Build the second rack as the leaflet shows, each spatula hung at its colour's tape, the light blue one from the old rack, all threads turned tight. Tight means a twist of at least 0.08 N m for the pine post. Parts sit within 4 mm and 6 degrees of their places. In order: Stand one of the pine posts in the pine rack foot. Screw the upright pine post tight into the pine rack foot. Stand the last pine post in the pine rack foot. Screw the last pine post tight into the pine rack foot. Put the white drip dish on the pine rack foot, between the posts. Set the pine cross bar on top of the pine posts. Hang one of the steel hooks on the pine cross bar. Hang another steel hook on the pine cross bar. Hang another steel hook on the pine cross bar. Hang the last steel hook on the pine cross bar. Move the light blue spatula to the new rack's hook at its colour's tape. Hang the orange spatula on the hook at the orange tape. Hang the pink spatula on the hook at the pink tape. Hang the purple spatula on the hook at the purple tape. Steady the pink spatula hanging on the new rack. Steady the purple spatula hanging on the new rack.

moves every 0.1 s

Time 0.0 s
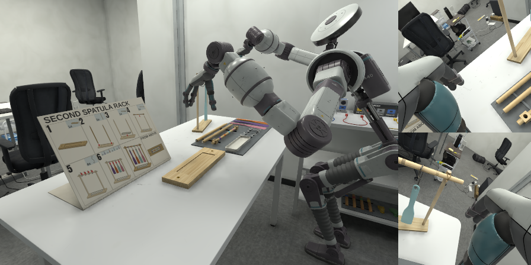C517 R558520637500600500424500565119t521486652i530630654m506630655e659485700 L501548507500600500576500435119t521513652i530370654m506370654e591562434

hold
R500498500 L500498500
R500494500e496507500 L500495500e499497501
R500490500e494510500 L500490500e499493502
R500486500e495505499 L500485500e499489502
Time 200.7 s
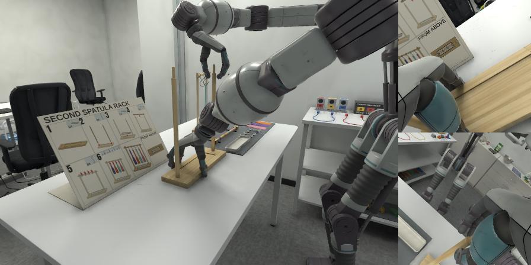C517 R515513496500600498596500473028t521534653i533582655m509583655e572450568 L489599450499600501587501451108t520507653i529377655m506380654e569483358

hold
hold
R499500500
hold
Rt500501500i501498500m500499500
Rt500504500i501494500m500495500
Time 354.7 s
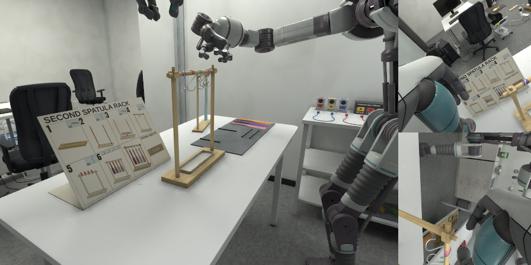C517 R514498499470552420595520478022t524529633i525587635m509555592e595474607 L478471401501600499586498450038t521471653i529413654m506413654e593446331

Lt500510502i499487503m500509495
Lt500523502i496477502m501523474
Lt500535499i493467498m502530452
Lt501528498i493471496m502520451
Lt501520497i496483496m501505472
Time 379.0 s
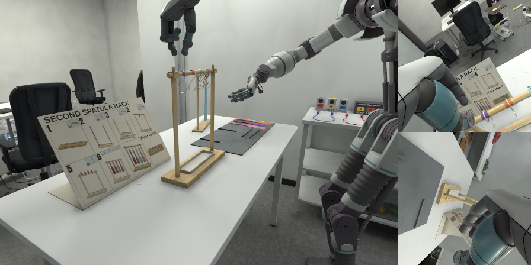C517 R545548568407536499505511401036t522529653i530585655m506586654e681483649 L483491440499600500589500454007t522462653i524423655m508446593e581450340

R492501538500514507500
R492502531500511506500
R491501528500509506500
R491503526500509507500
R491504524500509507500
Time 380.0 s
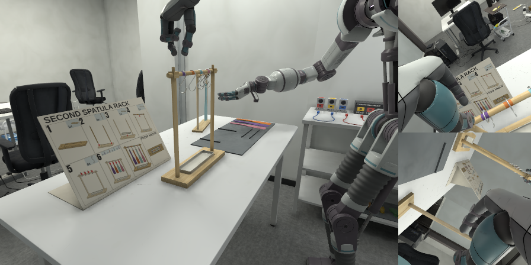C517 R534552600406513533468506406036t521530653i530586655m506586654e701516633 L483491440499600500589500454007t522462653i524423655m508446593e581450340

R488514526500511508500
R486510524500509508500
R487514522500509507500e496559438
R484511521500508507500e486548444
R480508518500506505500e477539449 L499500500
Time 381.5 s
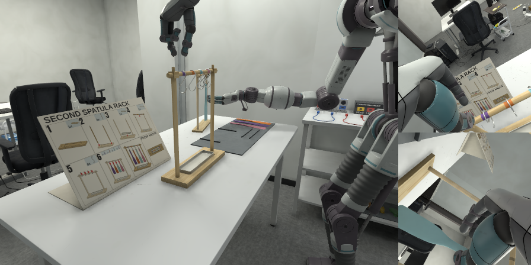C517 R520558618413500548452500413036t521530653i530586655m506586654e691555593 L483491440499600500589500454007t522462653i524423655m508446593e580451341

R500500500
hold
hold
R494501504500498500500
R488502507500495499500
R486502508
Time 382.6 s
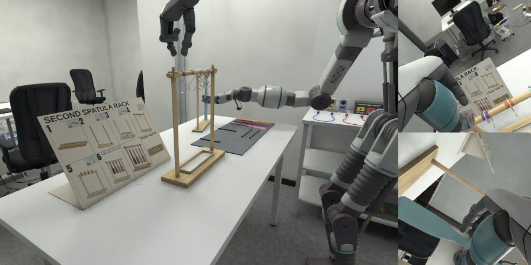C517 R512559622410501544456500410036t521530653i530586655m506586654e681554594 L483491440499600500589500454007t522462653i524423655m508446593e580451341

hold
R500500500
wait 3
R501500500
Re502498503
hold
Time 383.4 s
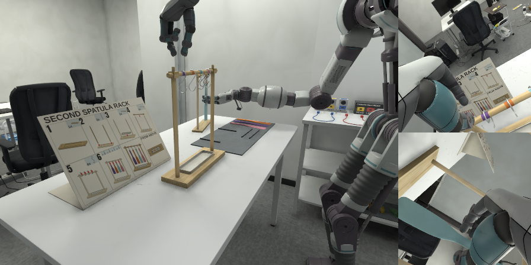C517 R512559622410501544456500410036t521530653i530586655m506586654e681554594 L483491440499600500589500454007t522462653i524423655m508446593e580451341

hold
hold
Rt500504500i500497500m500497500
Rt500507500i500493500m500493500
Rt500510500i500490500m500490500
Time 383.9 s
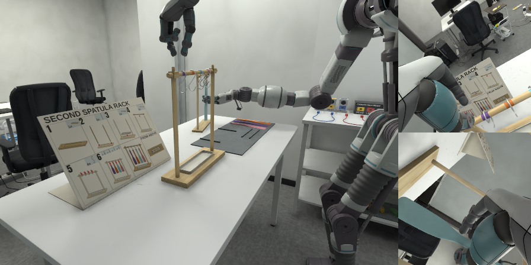C517 R512559622410501544456500410026t522535653i530581655m506581654e681554595 L483491440499600500589500454007t522462653i524423655m508446593e580451341

Rt500507500m500493500
Rt500503499i500498499m500499499
Rt500504499i500498499m500499499
Rt500504499i500497500
Ri500497500
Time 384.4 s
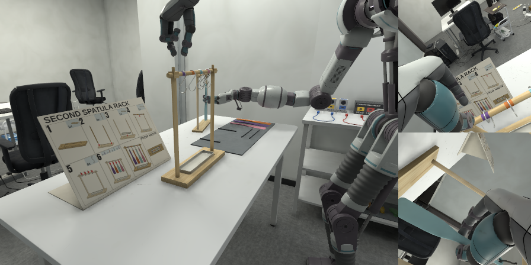C517 R512559622410501544456500410015t522541653i530575654m506577654e681554595 L483491440499600500589500454007t522462653i524423655m508446593e580451341

hold
Rm500499500
hold
hold
Rt500503499m500499500
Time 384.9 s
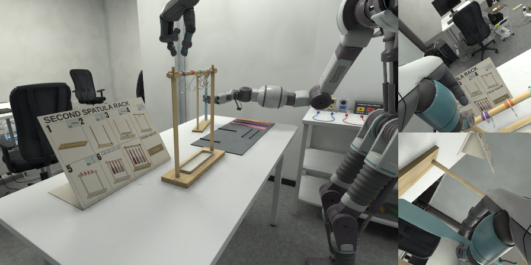C517 R512559622410501544456500410013t522541653i530575654m506576654e681554595 L483491440499600500589500454007t522462653i524423655m508446593e580451341

hold
hold
Rt500502500i500498499
hold
hold
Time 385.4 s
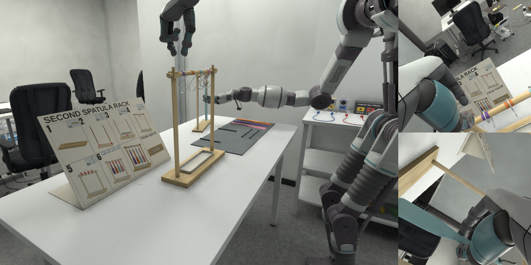C517 R512559622410501544456500410013t521542653i530574654m506576654e681554595 L483491440499600500589500454007t522462653i524423655m508446593e580451341

hold
Rm500499500
hold
hold
R503497498496501497500t501503499
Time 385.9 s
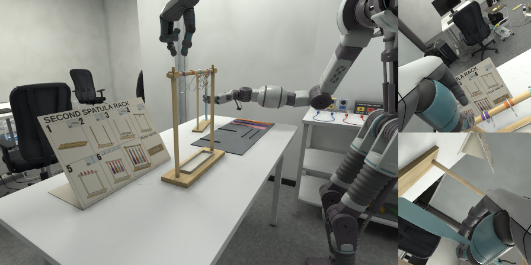C517 R512559622410502544456500410013t521542653i530574654m506575654e681554595 L483491440499600500589500454007t522462653i524423655m508446593e580451341

R506495495492502493500
R509494495492502490500e516466549
R510495495494500489500e512463547
R511494495494499489500e508471534
R510493495493499488500e504484518
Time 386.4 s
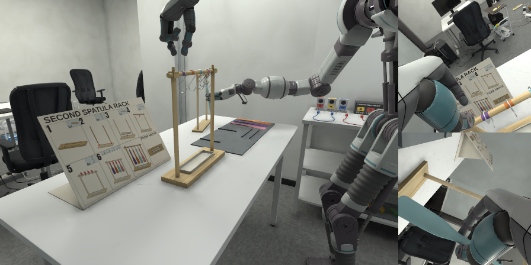C517 R517557619414524544454497411014t522541653i530575654m506576654e688539615 L483491440499600500589500454007t522462653i524423655m508446593e580451341

R509493494493500487500
R509491495493500487500
R509491496493500486500
R509492496493500486500
R508491496493500487500
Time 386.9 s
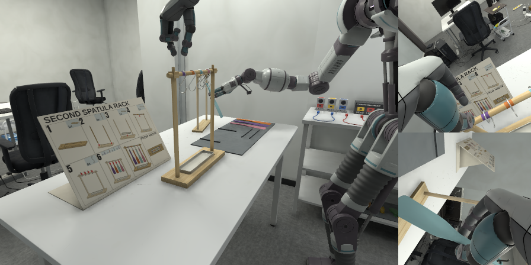C517 R523554616423550540453498412015t522540653i530576654m506576654e687536619 L483491440499600500589500454007t522462653i524423655m508446593e580451341

R508491496494500487500
R508489496494500487500
R508489496494500487500
R506489497494500489500
R506489497495500491500
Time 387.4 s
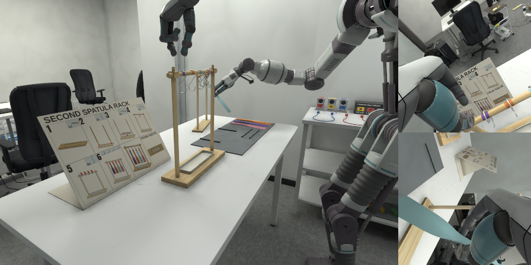C517 R527549614436569534452499412015t522540653i530576654m506576654e682529624 L483491440499600500589500454007t522462653i524423655m508446593e580451341

R506490497496500494500e494495504
R505492497498500496500
R504494498
R504494498
R504495498
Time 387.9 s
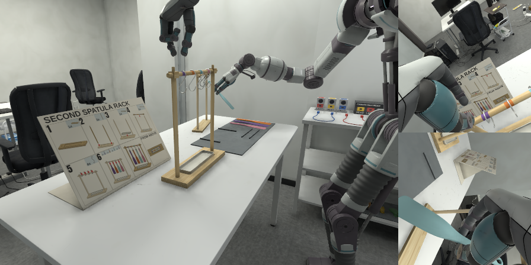C517 R530545613440573532452499412015t522540653i530576654m506576654e682527626 L483491440499600500589500454007t522462653i524423655m508446593e580451341

R504495498
R504495498
R505496498
R506496497
R507495496
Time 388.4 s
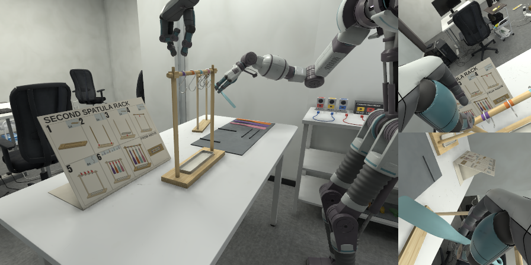C517 R533542611440573532452499412015t522540653i530576654m506576654e684526627 L483491440499600500589500454007t522462653i524423655m508446593e580451341

R508495496
R509495496
R509495496
R508495496t499504499m500498499
R506497497
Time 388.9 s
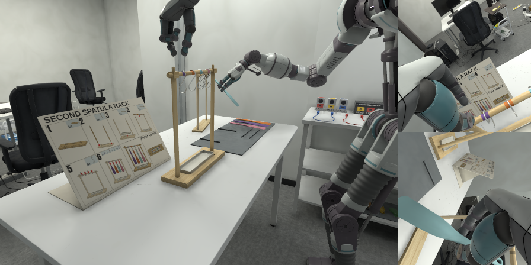C517 R537540609440573532452499412015t522540653i530576654m505576654e688525628 L483491440499600500589500454007t522462653i524423655m508446593e580451341

hold
hold
R505494495499500499500
R511488488
R512488475499500499500
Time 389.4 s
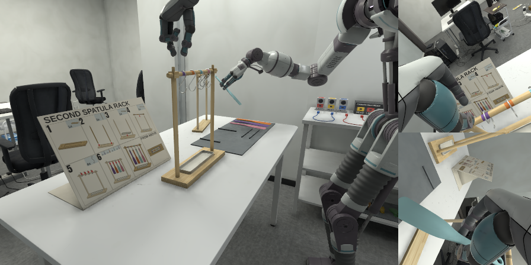C517 R541537606440574532452499412015t522540653i530576654m505576654e689524629 L483491440499600500589500454007t522462653i524423655m508446593e580451341

R510492462498501498500e496510492
R508493453498502497500e490516487
R506492448498502497500e485516486
R506491447498501497500e481516486
R506490447498501497500e477517484
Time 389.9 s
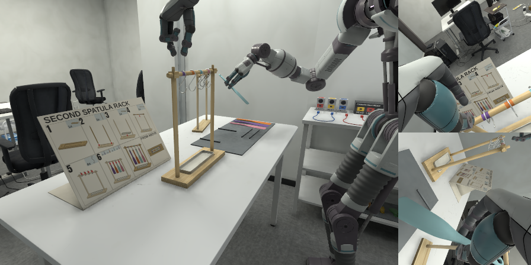C517 R545533579445578530449498414015t521540653i530576654m505576654e684531623 L483492440500600499589500454007t522462653i524423655m508446593e580451341

R505489448497501497500e473517482
R503486448497501498500e469516480
R502488447498501497500e466516478
R501487447498501497500e463515475
R500485448498501498500e461513473
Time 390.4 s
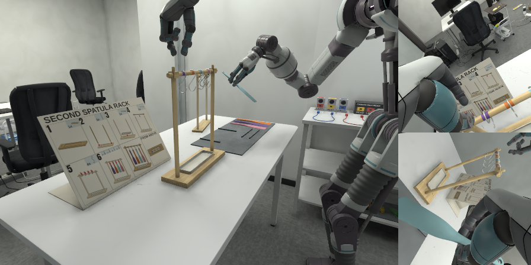C517 R547526551449581529447497415015t521540653i530576654m505576654e667540611 L483491440499600500589500454007t522462653i524423655m508446593e580451341

R500486448498501498500e459513471
R499486448498501498500e457511469
R497485448e456508467
R496485448499500499500e456505464
R496487448499500498500
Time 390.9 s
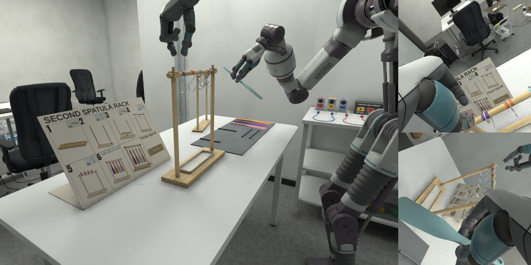C517 R546518522452583528445497416015t521540653i530576654m505576654e644545594 L483491440499600499589500454007t522462653i524423655m508446593e580451341

R496488448
R495488448499500499500
R494490447
R494491447e464492467
R495494446e460478485
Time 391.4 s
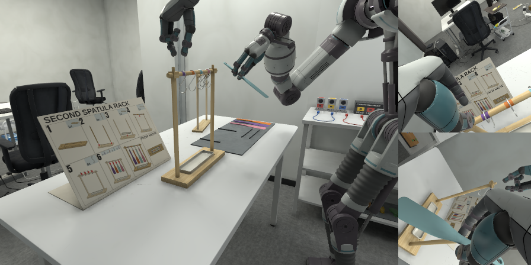C517 R543513493454584528445497417015t521540653i530576654m505576654e622544574 L483491440499600499589500454007t522462653i524423655m508446593e580451341

R494498447e456466499
R494502448500499500500e457461501
R494507448500498500500e464470490
R495512449501498501500e477487475
R497519450501498502500e488502467
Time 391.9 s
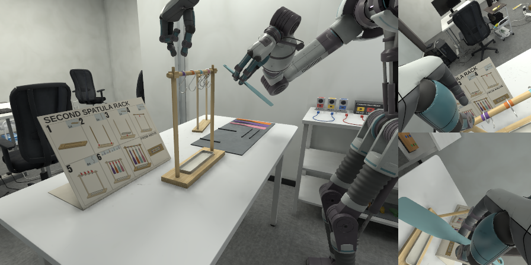C517 R540517465453583529446499416015t521540653i530576654m505576654e602528567 L483492440500600499589500454007t522462653i524423655m508446593e580451341

R498523453501498502500e495506468
R497525461501498502500 L500499500
R490521479
R482516496500499501500
R478510507
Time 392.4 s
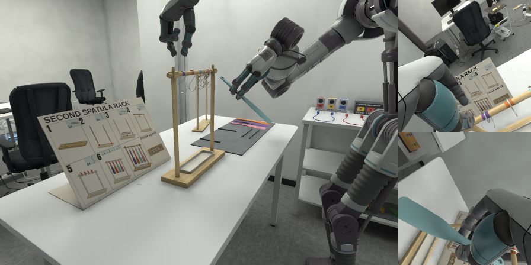C517 R534527452450581531447500415015t521540653i530576654m505576654e600530556 L483491440499600500589500454007t522462653i524423655m508446593e580451341

R480506510499499500500
R489503507
hold
R500500500
R500500500
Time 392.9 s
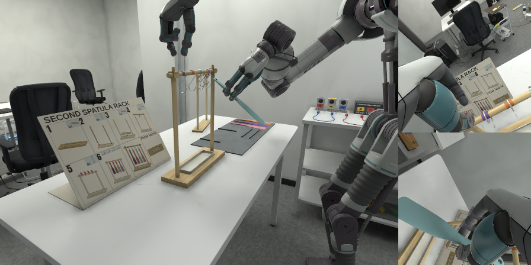C517 R530528455450581530448499415015t521540653i530576654m505576654e601530559 L483491440499600500589500454007t522462653i524423655m508446593e580451341

R499500501
R494500503500499499500
R489500505500498498500
R487500506499497498500
R488500506499497498500
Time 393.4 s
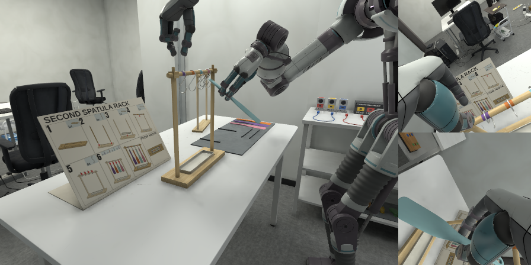C517 R525528457451583528451500413015t521540653i530576654m505576654e600529560 L483491440499600500589500454007t522462653i524423655m508446593e580451341

R493500504
hold
hold
hold
hold
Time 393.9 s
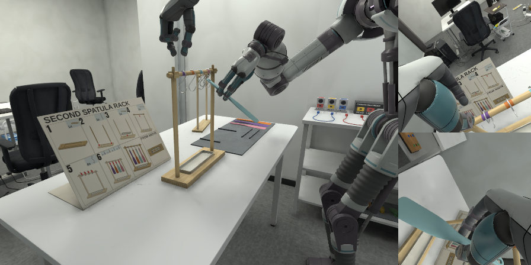C517 R524528457451583527451500413015t521540653i530576654m505576654e600528561 L483491440499600500589500454007t522462653i524423655m508446593e580451341

R496500502500499499500
R493500503500499498500
R493500503
R494501503499500499500t501505499
R495502503
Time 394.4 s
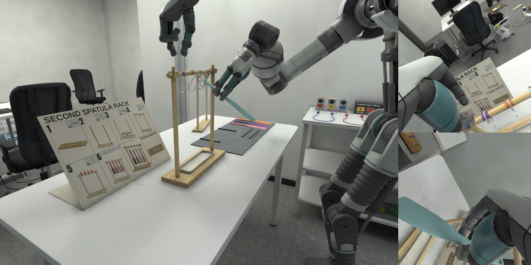C517 R521528459453584526452500412015t522540653i530576654m505576654e599527562 L483491440499600500589500454007t522462653i524423655m508446593e580451341

R496502503500500500500
R496503502
R497505502
R498506502
R498506501
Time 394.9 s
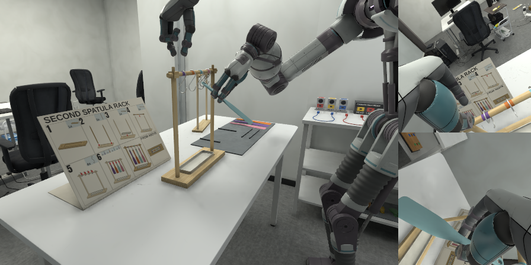C517 R519531460453584526452500412015t522540653i530576654m505576654e600527563 L483491440499600500589500454007t522462653i524423655m508446593e580451341

R498506501
R498506501
R498507501501500502500
R497508501503500505500
R497510502505500508500
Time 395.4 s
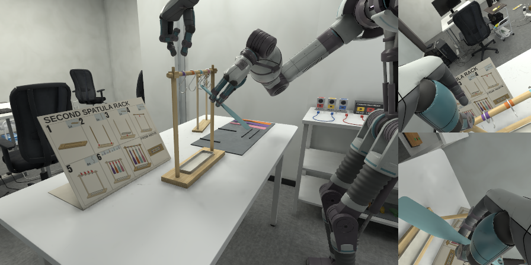C517 R518534460449581529452501412015t522540653i530576654m505576654e601529564 L483491440499600500589500454007t522462653i524423655m508446593e580451341

R496511503506500510500
R496511503506499512500
R495511503506499512500
R495510503506500512500
R495510503506500511500
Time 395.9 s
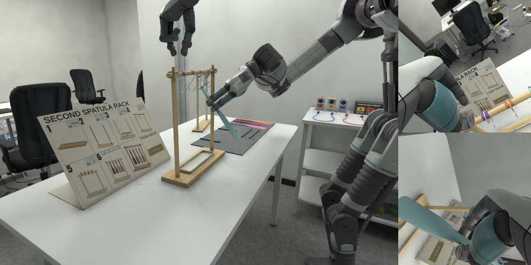C517 R514539462433564537452500412015t522540653i530576654m505576654e604531566 L483491440499600500589500454007t522462653i524423655m508446593e580451341

R494509503507500511500e503502505
R493509504507500512500e503501505
R493509504506500512500
R493508505506500511500
R493508505507500511500
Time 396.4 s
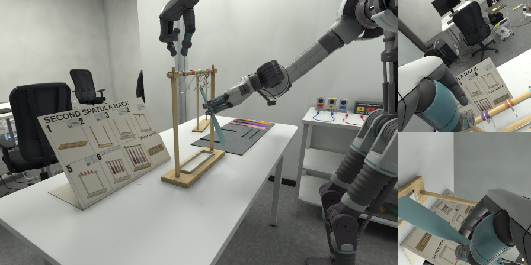C517 R510543465422544544452501412015t522540653i530576654m505576654e607533568 L483491440499600500589500454007t522462653i524423655m508446593e580451341

R492507504507499512500
R491507504506499512500
R491506505506500511500
R491505506506500511500
R492504505505500509500
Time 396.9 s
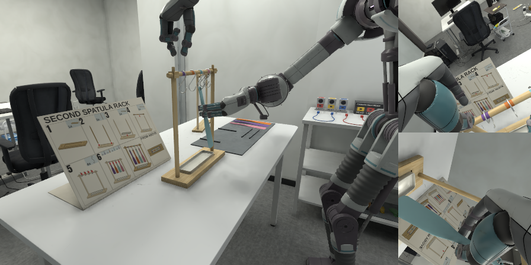C517 R505545468414521547452501412015t522540653i530576654m505576654e609535569 L483491440499600500589500454007t522462653i524423655m508446593e580451341

R496503503503500505500
Rt499505499
R500500500
hold
hold
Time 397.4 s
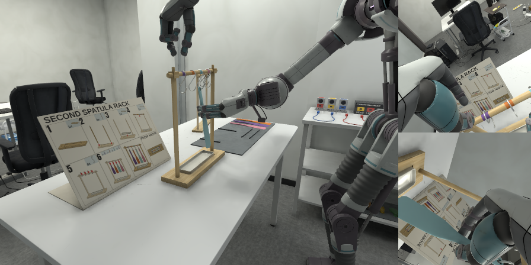C517 R504546468414518548452501412015t522540653i530576654m505576654e610535569 L483491440499600500589500454007t522462653i524423655m508446593e580451341

R500501500
R500502500
R500502500
R500502500
R500500500
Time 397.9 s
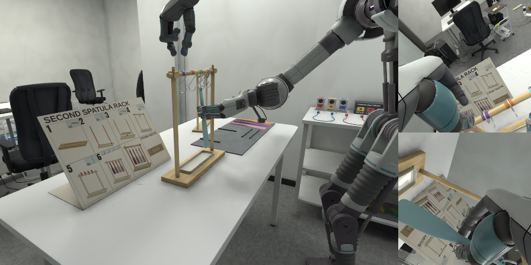C517 R504546468414518548452501412015t521540653i530576654m505576654e610536568 L483491440499600500589500454007t522462653i524423655m508446593e580451341

hold
hold
hold
hold
hold
hold
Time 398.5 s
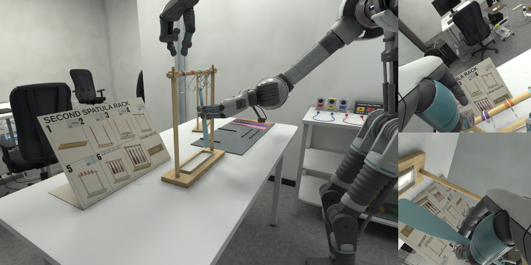C517 R504546468414518548452501412015t521540653i530576654m505576654e610536569 L483491440499600500589500454007t522462653i524423655m508446593e580451341

R500501500
R500502500
R500503500
R500504500
R500499500
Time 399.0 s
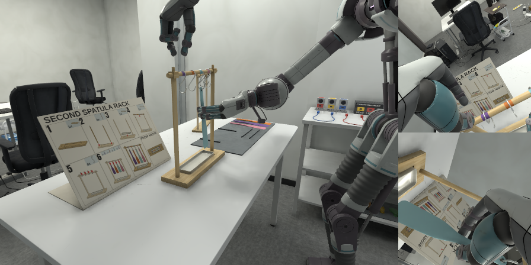C517 R504547468414518548452501412015t520540653i530576654m505576654e610536568 L483491440499600500589500454007t522462653i524423655m508446593e580451341

Rt502505499
hold
hold
hold
hold
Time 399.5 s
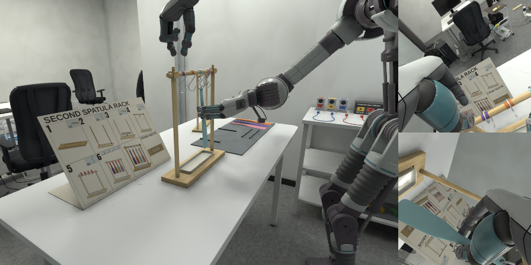C517 R504546468414518548452501412015t521540653i530576654m505576654e610536568 L483491440499600500589500454007t522462653i524423655m508446593e580451341

hold
hold
R500501500
R500502500
R500503500
R500503500
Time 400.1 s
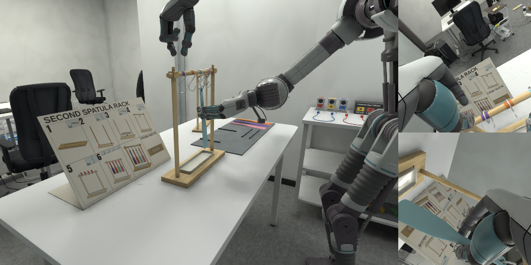C517 R504547468414518548452501412015t521540653i530576654m505576654e610536568 L483491440499600500589500454007t522462653i524423655m508446593e580451341

R500500500
hold
hold
hold
Rt503505499
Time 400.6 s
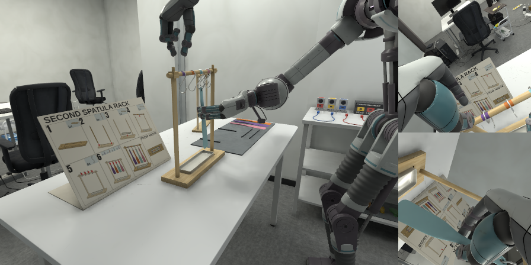C517 R504547468414518548452501412015t521540653i530576654m505576654e610536568 L483491440499600500589500454007t522462653i524423655m508446593e580451341

hold
hold
hold
Rt502505499m500499500
Rt501502500i500499500
